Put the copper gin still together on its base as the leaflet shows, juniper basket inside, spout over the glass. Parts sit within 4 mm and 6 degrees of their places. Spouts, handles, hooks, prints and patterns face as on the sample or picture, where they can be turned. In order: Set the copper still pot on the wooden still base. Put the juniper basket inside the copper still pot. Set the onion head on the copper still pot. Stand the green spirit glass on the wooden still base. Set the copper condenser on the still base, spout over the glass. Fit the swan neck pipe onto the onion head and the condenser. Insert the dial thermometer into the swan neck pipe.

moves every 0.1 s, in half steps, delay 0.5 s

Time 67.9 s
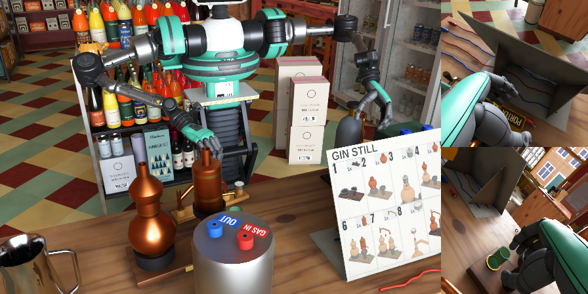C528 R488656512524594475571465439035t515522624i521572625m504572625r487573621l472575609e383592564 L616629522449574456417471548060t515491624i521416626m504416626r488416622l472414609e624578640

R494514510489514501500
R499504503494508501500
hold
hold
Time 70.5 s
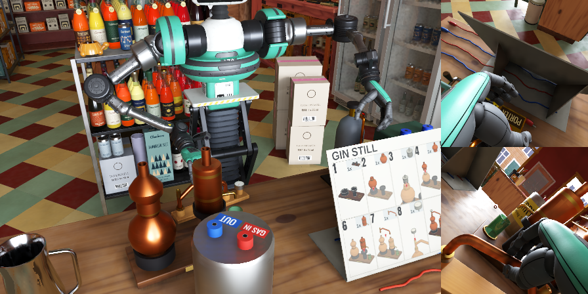C528 R480680517514586451548450428012t515531625i521557625m503557626r487557623l473553609e386611570 L616629522449574456417471548060t515491624i521416626m504416626r488416622l472414609e624578640

R500470500
R500478500
R500488500
hold
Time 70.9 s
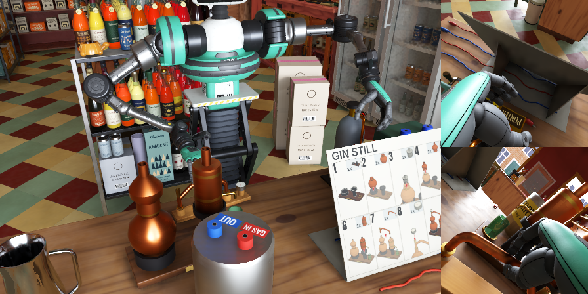C528 R480678517514586451548450428012t516531625i521558625m503557626r488556622l473553609e386609570 L616629522449574456417471548060t515491624i521416626m504416626r488416622l472414609e624578640

hold
hold
R500488496
R498474488
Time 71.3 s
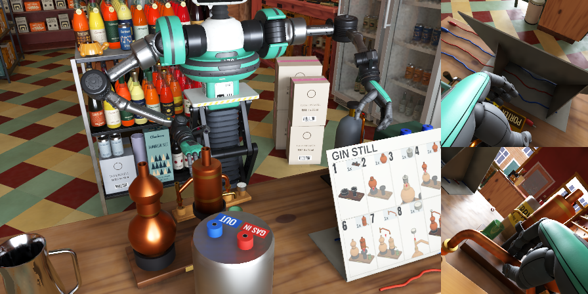C528 R480673517515586451548450428011t516531624i520558625m504557625r487556621l473553609e385607570 L616629522449574456417471548060t515491624i521416626m504416626r488416622l472414609e624578640

R490454466t498515495m500495498r500499500
R486438446500498500500
R483424436
R482416435501498502500
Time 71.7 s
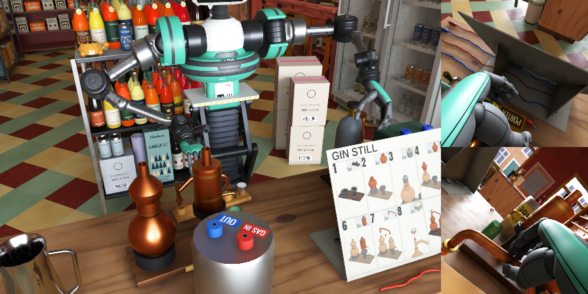C528 R480673517514586451548450428011t516531624i520558625m504557625r487556621l473553609e384607570 L616629522449574456417471548060t515491624i521416626m504416626r488416622l472414609e624578640

R484412438
R488408445498498501500
R490404453498498501500
R490402457498498501500
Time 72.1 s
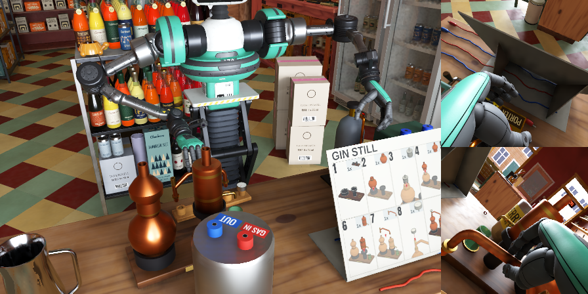C528 R478662508515586451548450428011t516532624i520559625m504557625r487556622l473553609e382601569 L616629522449574456417471548060t515491624i521416626m504416626r488416622l472414609e624578640

R491400459
R492400461500498500500
R491400459501496502500
R490402457
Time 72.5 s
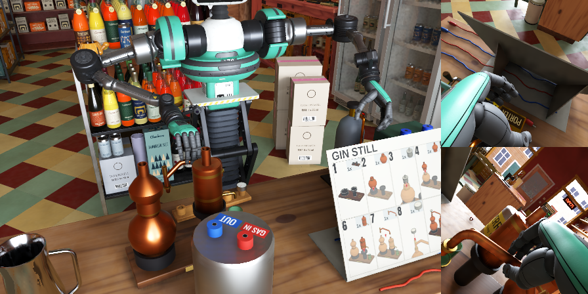C528 R474643496515586451550451429011t516532624i520559625m504557625r487556622l473553609e380590568 L616629522449574456417471548060t515491624i521416626m504416626r488416622l472414609e624578640

R488406450498498501500
R486414442498498501500t497514496r500498499
R482430432499498503500
R482446427499498503500e525516459
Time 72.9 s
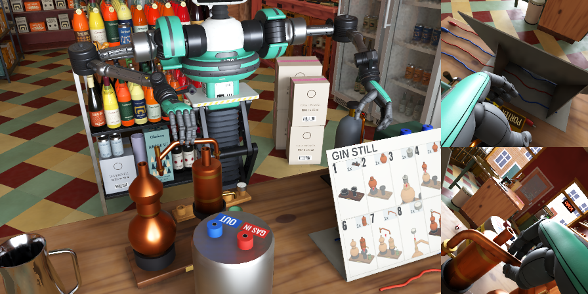C528 R473622487515586451552451430011t516532624i520559625m504557625r487556622l473553609e379583569 L616629522449574456417471548060t515491624i521416626m504416626r488416622l472414609e624578640

R485466440e519508469
R489484460498498501500
R494496481
hold
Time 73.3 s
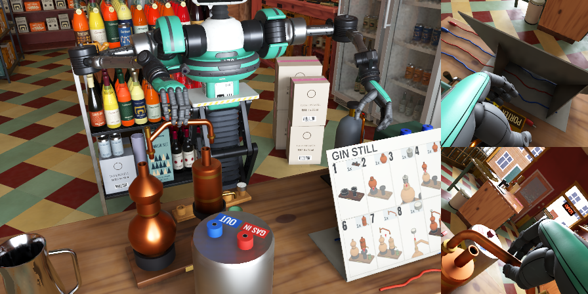C528 R470602475515586451554452431012t516531624i520558625m504557625r487556622l473553609e380583566 L616629522449574456417471548060t515491624i521416626m504416626r488416622l472414609e624578640

R498498501500500500500
hold
hold
R500504500500502500500
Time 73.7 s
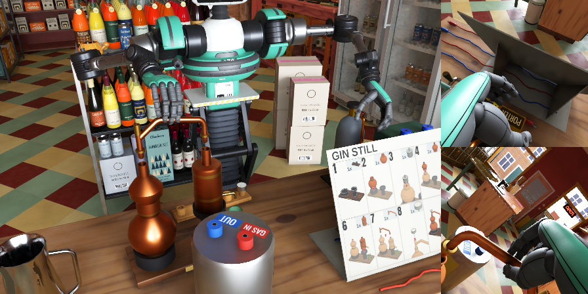C528 R467596464514586452555452432012t515531625i520558625m504557625r487556621l473553609e385586559 L616629522449574456417471548060t515491624i521416626m504416626r488416622l472414609e624578640

R500512500501504497500
R501518502
R501520502
R500518500
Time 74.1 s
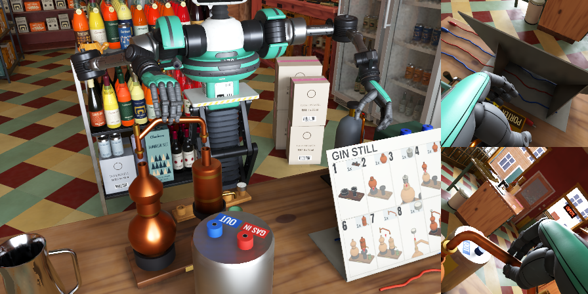C528 R467596464515586452556452432012t515531625i520558625m504557625r487556621l473553609e385586558 L616629522449574456417471548060t515491624i521416626m504416626r488416622l472414609e624578640

R500518500
R500518500502502499500
R500518500
R500520500
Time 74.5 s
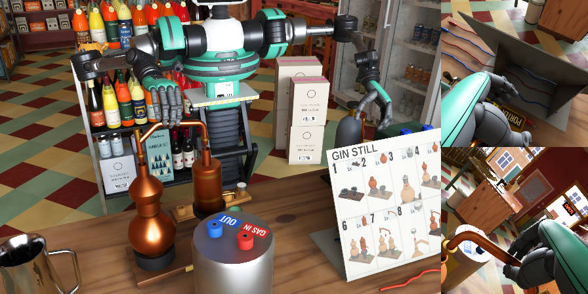C528 R467600464515586452554452431012t515531625i520558625m504557625r487556621l473553609e385586559 L616629522449574456417471548060t515491624i521416626m504416626r488416622l472414609e624578640

R499518498
hold
hold
hold
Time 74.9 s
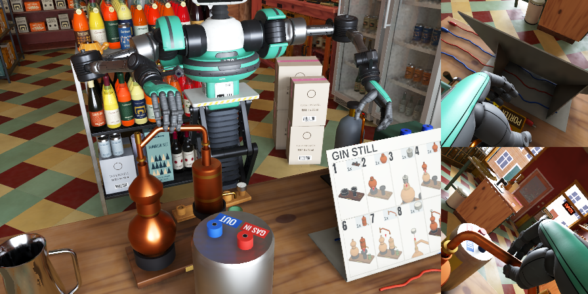C528 R467602464515586452553452430011t515532625i520558625m504557625r487556621l473553609e385587559 L616629522449574456417471548060t515491624i521416626m504416626r488416622l472414609e624578640

R498498501t498511497i500494498m501496498
R498496501t499504499i500498499m500499499r500499500
Rt500499500i500501500m500501500r500501500
Rt500499500i500502500m500501500r500502500l500502500
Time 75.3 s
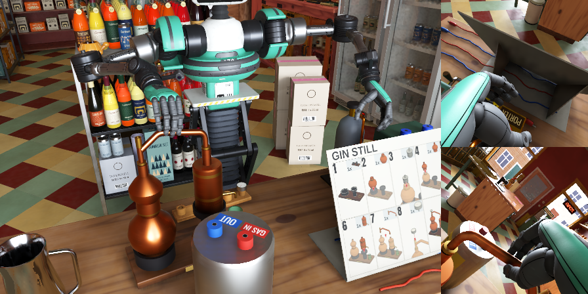C528 R467605464515587452553452430011t515531625i520558625m504557625r487556622l473553609e385587559 L616629522449574456417471548060t515491624i521416626m504416626r488416622l472414609e624578640

Rt500499500i500502500m500502500r500502500l500503500
Rt500498500i500502500m500503500r500503500l500504500
Rt500495500i500506500m500507500r500507500l500507500
Rt500494500i500508500m500509500r500510500l500513500
Rt500497500r500509500l501509500
Ri501503500l500508500
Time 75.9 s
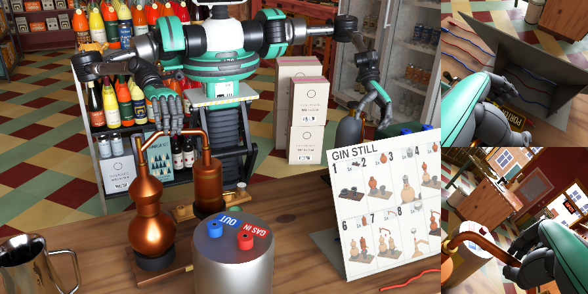C528 R467605464515587452553452430015t515529625i520560625m504558626r487557622l473554609e384587560 L616629522449574456417471548060t515491624i521416626m504416626r488416622l472414609e624578640

Rr501502500l499505500
R501496502l499504500
R498488505
R497476511
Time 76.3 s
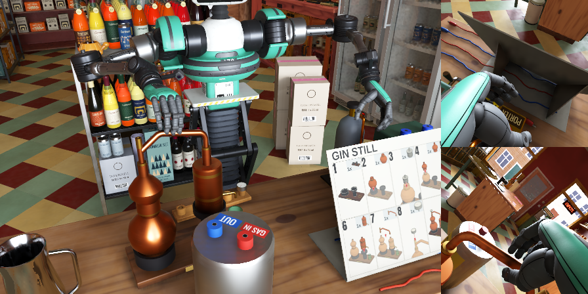C528 R467605464515587452553452430025t515525625i520566625m504565625r487564622l473562610e384587560 L616629522449574456417471548060t515491624i521416626m504416626r488416622l472414609e624578640

R496460518499502498500
R498452524500506491500
R502452529499514482500
R507458528498518476500
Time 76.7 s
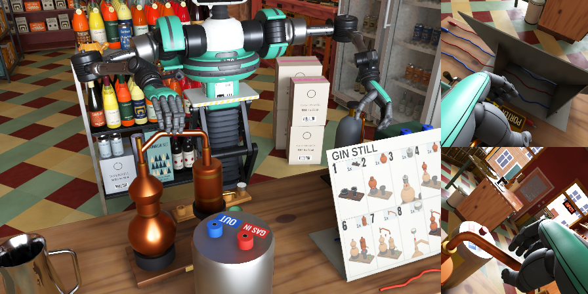C528 R467605464515587452553452430029t515524625i521568625m504569625r488569622l472571610e384587560 L616629522449574456417471548060t515491624i521416626m504416626r488416622l472414609e624578640

R511464524497520474500
R514474517496520477500
R519486510495520480500
R519494505495518482500
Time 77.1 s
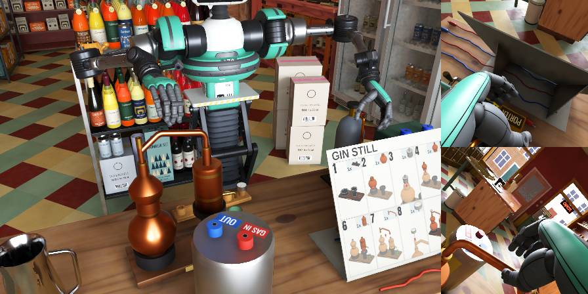C528 R467596468517586451548450428029t515524625i521568625m504569625r488569622l472572609e382584563 L616629522449574456417471548060t515491624i521416626m504416626r488416622l472414609e624578640

R514500501495514487500
R509504500496508493500
hold
hold
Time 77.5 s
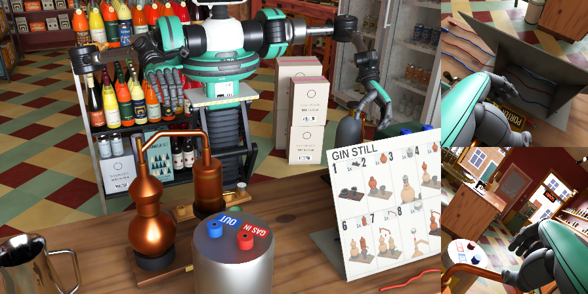C528 R469589472524581447530442424029t515524625i521568625m504569625r488569622l472572609e381583564 L616629522449574456417471548060t515491624i521416626m504416626r488416622l472414609e624578640

hold
Ri500502501
Rt500493501i499510502m500494497r500496498l500499500
Rt500480501i497523501m501478478r501482487l503488496
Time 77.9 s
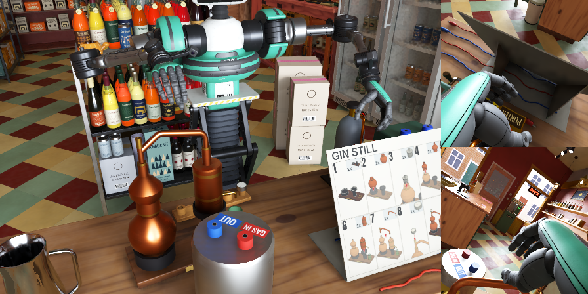C528 R472589473526577441516437424029t515524625i521568625m504569625r488569622l472572609e383586561 L616629522449574456417471548060t515491624i521416626m504416626r488416622l472414609e624578640

Rt500470499i495530498m502477463r502470466l506474483
Rt500471497i495526496m502485461r502476456l507469461
Rm501495475r501491462l503481460
Rr501499482l500495472
Rm500499494r500501492l500500490
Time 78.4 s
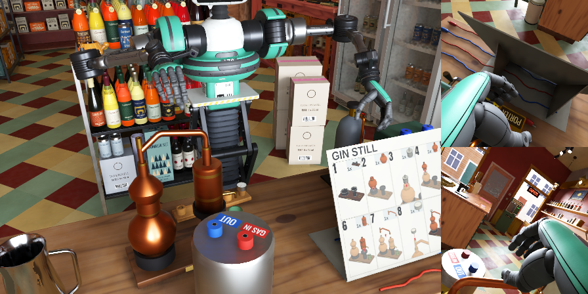C528 R472589473526577441516437424032t515523625i521572627m504567625r488569621l472571609e383586561 L616629522449574456417471548060t515491624i521416626m504416626r488416622l472414609e624578640

Rm500500495r500501496
Rl501501497
Rl500501497
R501500502t500507502i500491502
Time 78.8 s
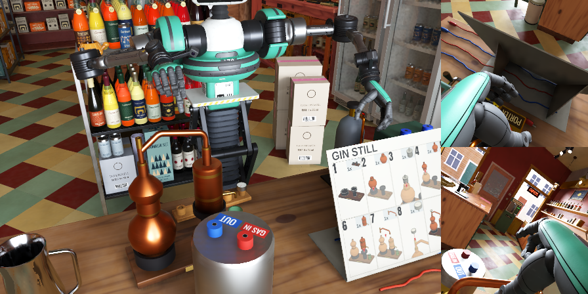C528 R472589473526577441516437424069t515490624i516604624m506544581r490539575l479538573e383586561 L616629522449574456417471548060t515491624i521416626m504416626r488416622l472414609e624578640

R510510506502500499500t500513502i500485502
R523522512505500497500t500515501i500483501
R543540524507502496500t500511500i500488500
R559558531510504497500t500508499i500495500
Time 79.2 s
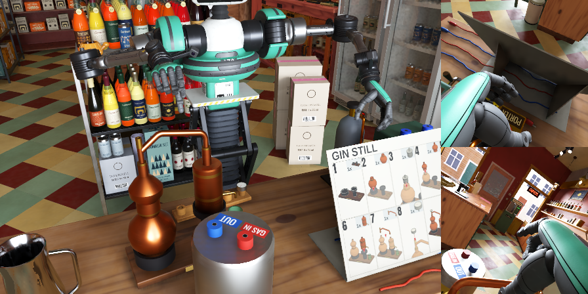C528 R472589473526577441516437424072t515488623i515606624m506543574r490540566l479539561e383586561 L616629522449574456417471548060t515491624i521416626m504416626r488416622l472414609e624578640

R566570536513504495500i500494500
R567576538515504494500t500505500e542548465
R563580538516504496500t500501500i500499500
R558582538516504496500t500506500i500496500m500500499r500500499l500500499
